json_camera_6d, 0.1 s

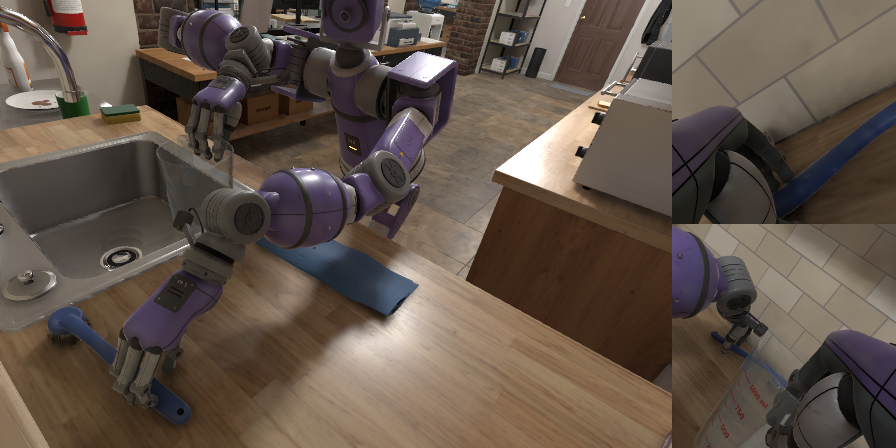R -215 -127 699, -20 95 23, -20 19 -96, 0, tips 16 38 124, 22 52 125, 4 52 125, -12 60 121. L -227 187 483, -22 91 36, 40 -25 88, 35, tips 15 -22 125, 21 -72 125, 4 -72 125, -12 -73 121. Camera 472, 11 -82 -56
{"right": {"position": [-0.215, -0.127, 0.699], "rotation": [0.959, 0.238, -0.151, -0.198, 0.188, -0.962], "gripper": 0.000, "thumb": [0.016, 0.038, 0.124], "index": [0.022, 0.052, 0.125], "middle": [0.004, 0.052, 0.125], "ring": [-0.012, 0.060, 0.121]}, "left": {"position": [-0.227, 0.187, 0.483], "rotation": [-0.890, -0.339, 0.304, 0.397, -0.250, 0.883], "gripper": 0.035, "thumb": [0.015, -0.022, 0.125], "index": [0.021, -0.072, 0.125], "middle": [0.004, -0.072, 0.125], "ring": [-0.012, -0.073, 0.121]}}

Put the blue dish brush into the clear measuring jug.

{"right": {"position": [-0.214, -0.127, 0.698], "rotation": [0.959, 0.239, -0.151, -0.197, 0.186, -0.962], "gripper": 0.000, "thumb": [0.017, 0.060, 0.115], "index": [0.020, 0.039, 0.120], "middle": [0.004, 0.045, 0.121], "ring": [-0.013, 0.059, 0.121]}, "left": {"position": [-0.225, 0.185, 0.488], "rotation": [-0.902, -0.322, 0.286, 0.382, -0.290, 0.878], "gripper": 0.035, "thumb": [0.014, -0.022, 0.125], "index": [0.021, -0.071, 0.125], "middle": [0.004, -0.072, 0.125], "ring": [-0.012, -0.073, 0.121]}}
